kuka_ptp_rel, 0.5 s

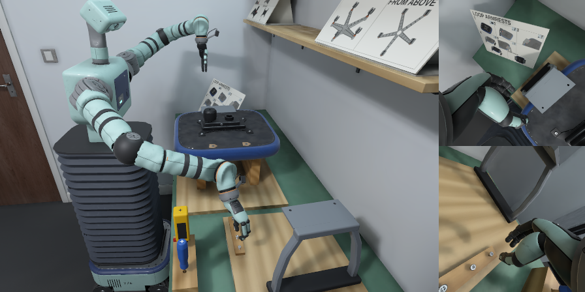R joints 53 63 -65 65 67 -76 113, 556 -524 105, -1 0 -100, 44 -90 0, 21, tips 13 23 105, 20 57 105, 5 56 105. L joints 97 84 -66 102 -108 124 -84, 440 266 453, 6 -68 -74, 7 -73 68, 52, tips 12 -7 104, 18 -72 105, 3 -71 105. Torso joints 297. Base. Camera 472 -1149 767, 3 88 -48, 100 -3 0

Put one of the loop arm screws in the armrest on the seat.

R: PTP_REL {A1 -0.67, A2 -2.01, A3 -0.28, A4 -3.05, A5 -1.48, A6 2.01, A7 -0.67}
R: GRIP(20.7)
L: PTP_REL {A1 -0.03, A2 0.04, A3 -0.01, A4 0.00, A5 0.00, A6 -0.02, A7 -0.05}
L: GRIP(51.6)
